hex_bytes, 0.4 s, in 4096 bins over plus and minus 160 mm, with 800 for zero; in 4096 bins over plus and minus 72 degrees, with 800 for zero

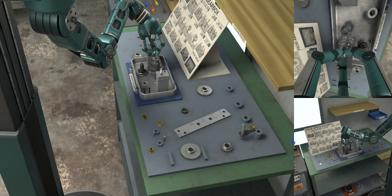R 24 945 1346, 22 98 -4, -92 22 31, 4, tips 0 -9 151, 10 6 151, -10 6 151. Base. Camera 1941, -1 66 75, 100 1 0

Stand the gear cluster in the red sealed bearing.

81180B82A800800800C1E8007F580E8097F18067F57FF81F800800800
